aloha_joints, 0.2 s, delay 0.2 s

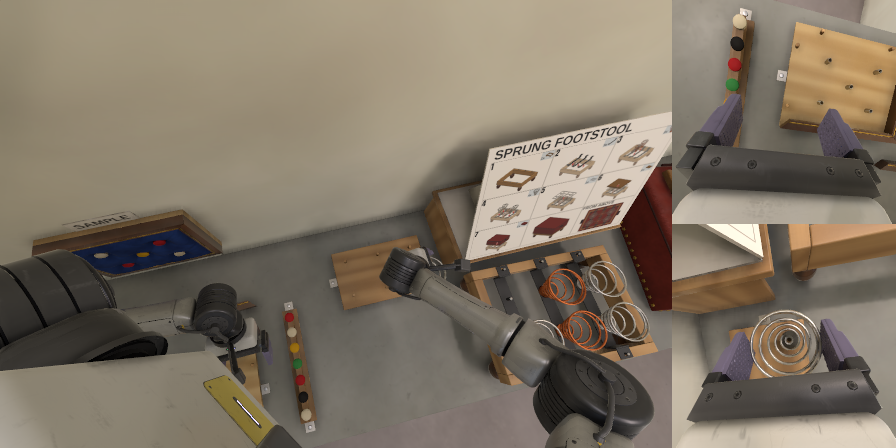R joints 60 9 -112 86 -150 88 133, 471 -40 116, 49 -35 -80, -58 -81 0, 82. L joints -44 32 -21 135 -139 82 -93, 36 155 139, -33 -47 -82, -82 57 0, 94. Torso joints 530. Base. Camera 201 36 872, 26 23 -94, 66 -75 0
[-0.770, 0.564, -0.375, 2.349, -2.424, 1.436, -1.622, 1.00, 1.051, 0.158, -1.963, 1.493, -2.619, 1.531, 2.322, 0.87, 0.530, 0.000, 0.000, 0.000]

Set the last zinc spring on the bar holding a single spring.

[-0.769, 0.563, -0.376, 2.347, -2.425, 1.436, -1.623, 1.00, 1.205, 0.268, -1.934, 1.749, -2.553, 1.615, 2.263, 0.76, 0.530, 0.000, 0.000, 0.000]
